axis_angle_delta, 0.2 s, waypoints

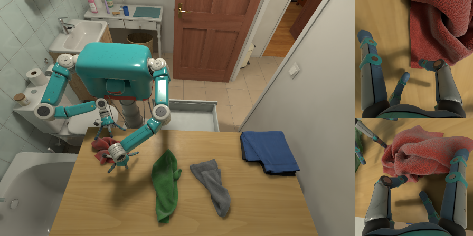R 354 -28 876, 66 25 -70, -58 -41 -70, 40, tips 0 -27 123, 92 0 112, 0 26 123, -92 0 112. L 529 87 868, -10 -9 -99, -75 -65 13, 30, tips 0 22 123, 93 0 111, 0 -22 123, -96 0 108. Base. Camera 883 376 1881, -57 2 -82, -3 100 4

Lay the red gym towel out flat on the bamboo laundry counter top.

right position: 0.0 -0.1 0.0; rotation: -0.19 0.96 0.20 0.8; gripper: 4.0; thumb: 0.0 0.0 0.1; index: 0.3 0.0 -0.3; middle: 0.0 0.0 0.0; ring: -0.4 0.0 -0.4
left position: 0.0 0.0 -0.9; rotation: 0.02 1.00 -0.04 0.3; gripper: 3.0; thumb: 0.0 0.1 0.0; index: 0.3 0.0 -0.4; middle: 0.0 0.0 0.0; ring: 0.0 0.0 0.0
base: 0.0 0.0 0.0
